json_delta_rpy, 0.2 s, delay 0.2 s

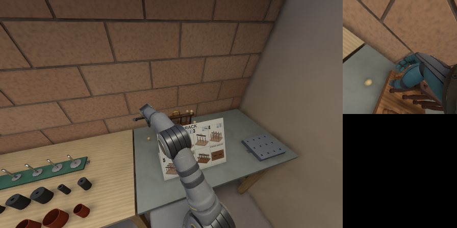R 646 118 165, -1 0 -100, 98 -18 -1, 34, tips 12 16 105, 20 63 106, 6 63 106. Base. Camera 23 135 719, 76 -22 -61, -28 -96 0

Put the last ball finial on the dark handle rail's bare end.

{"arm": {"position": {"x": -2.8, "y": 7.6, "z": -32.9}, "rotation": {"roll": 0.0, "pitch": 0.1, "yaw": -5.3}}}
